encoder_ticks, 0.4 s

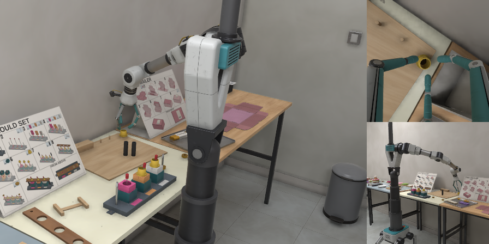R joints 68 55 -104 42 -83 44 -93, 620 -604 868, 23 -17 -96, -15 -98 14, 47, tips 0 -31 200, 26 15 199, -26 15 199. Torso joints 541. Base. Camera -386 1265 1705, 32 -88 -35, -92 -38 9
2825,2671,864,2525,1106,2553,994,47,0,-31,200,26,15,199,-26,15,199,541,0,0,2048

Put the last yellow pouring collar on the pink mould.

2782,2637,881,2462,1139,2536,958,47,0,-31,200,26,15,199,-26,15,199,541,0,0,2048
